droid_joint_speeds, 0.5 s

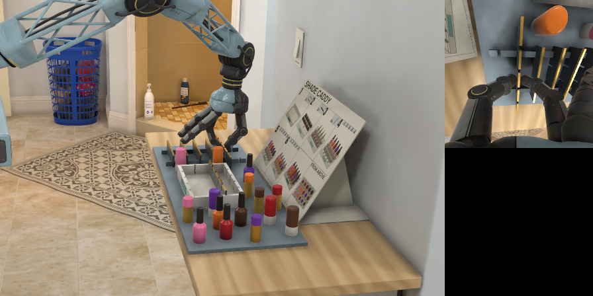R joints 17 59 45 83 -41 61 -135, 798 130 56, -10 1 -99, -98 15 10, 5, tips 0 -15 175, 30 125 157, 0 13 178, -30 124 157. Torso joints 546. Camera 105 -1649 738, 34 88 -34, 94 -35 4

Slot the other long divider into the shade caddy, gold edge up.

[0.02, -0.06, 0.03, 0.00, 0.04, 0.06, -0.02, 1.00, 0.000, 0.013, -0.005, 0.000, -0.006, 0.006, 0.000, -0.021, -0.009, 0.000, -0.010, 0.008, 0.000]
